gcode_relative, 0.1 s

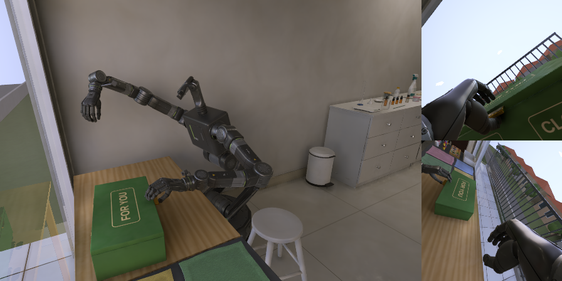R 694 -132 1074, 0 0 -100, 68 74 0, 28, tips 15 26 124, 21 68 126, 4 68 125, -13 69 122, -28 71 109. L 642 387 832, 80 -10 -59, -58 7 -81, 38, tips 15 -20 124, 21 -73 126, 4 -74 125, -13 -74 122, -27 -76 109. Base. Camera 978 1249 1419, -56 -75 -35, -80 60 -1

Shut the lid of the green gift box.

T1 G91 G1 X0.0 Y0.0 Z0.0 A0.0 B0.0 C0.0 S27.9
T2 G91 G1 X0.0 Y0.3 Z-1.1 A0.0 B0.0 C0.0 S37.5
